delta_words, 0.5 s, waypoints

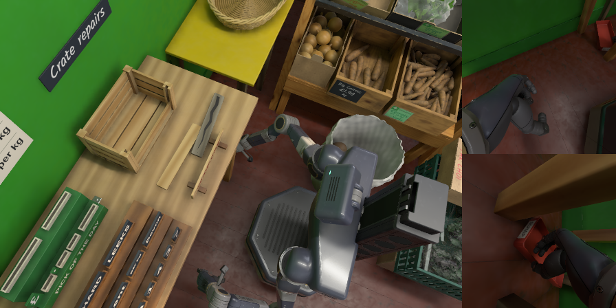R 57 1825 767, -20 88 42, -80 10 -59, 17, tips 15 31 124, 23 63 125, 6 63 125, -10 40 66, -21 39 59. L 15 1536 80, 37 90 22, 89 -27 -37, 30, tips 16 -16 107, 16 -78 107, 6 -44 74, -10 -40 66, -22 -39 60. Camera 1883, 5 92 39, 100 -6 0

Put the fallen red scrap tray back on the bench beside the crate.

R down 28 close 10t500505501i500494500m500495501r500500501l500500500 L up 1t500500500i500500500m500500500r500500500l501500499
